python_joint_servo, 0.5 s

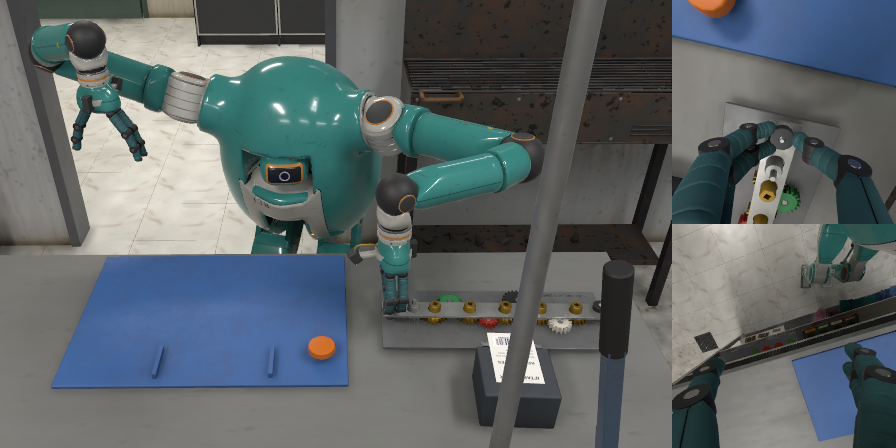R joints 136 111 -71 131 128 -107 -34, 301 -319 211, 0 0 -100, 0 100 0, 126, tips 0 -75 146, 12 74 147, -12 74 147. L joints 87 90 -51 114 -81 93 -109, 453 322 53, 0 0 -100, -91 -40 0, 16, tips 0 17 145, 12 -17 146, -12 -15 146. Torso joints 392. Base. Camera 1439 471 902, -80 -21 -56, -25 97 0
right.servo_j([2.368, 1.938, -1.234, 2.295, 2.234, -1.873, -0.586])
right.gripper.move(0.126)
right.move_thumb(0.000, -0.075, 0.146)
right.move_index(0.012, 0.074, 0.147)
right.move_middle(-0.012, 0.074, 0.147)
left.servo_j([1.511, 1.570, -0.882, 1.996, -1.417, 1.631, -1.895])
left.gripper.move(0.016)
left.move_thumb(0.000, 0.017, 0.145)
left.move_index(0.012, -0.017, 0.146)
left.move_middle(-0.012, -0.015, 0.146)
torso.move(0.392)
base.move(0.000, 0.000, 0.000)

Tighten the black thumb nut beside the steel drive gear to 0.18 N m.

right.servo_j([2.369, 1.938, -1.228, 2.292, 2.238, -1.878, -0.586])
left.servo_j([1.514, 1.568, -0.871, 1.995, -1.416, 1.644, -2.352])
left.gripper.move(0.001)
left.move_thumb(0.000, 0.001, 0.139)
left.move_index(0.012, -0.006, 0.142)
left.move_middle(-0.012, -0.006, 0.143)
torso.move(0.390)
